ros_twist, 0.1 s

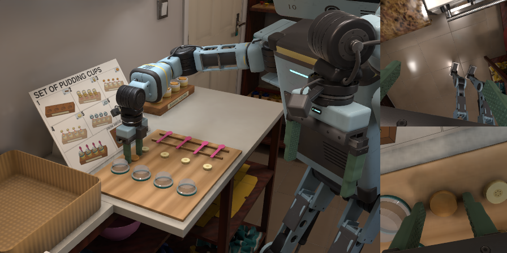R 515 -376 885, -1 -1 -100, -86 -51 1, 51. L 507 362 1225, 0 0 -100, 0 -100 0, 110. Base. Camera 970 736 1560, -47 -77 -43, -86 51 2

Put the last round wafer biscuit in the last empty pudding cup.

right_twist: {linear: {x: 0.000, y: 0.000, z: 0.000}, angular: {x: 0.00, y: 0.00, z: 0.00}}
right_gripper: {position: 0.033}
left_twist: {linear: {x: 0.000, y: 0.000, z: 0.000}, angular: {x: 0.00, y: 0.00, z: 0.00}}
left_gripper: {position: 0.110}
cmd_vel: {linear: {x: 0.000, y: 0.000}, angular: {z: 0.00}}
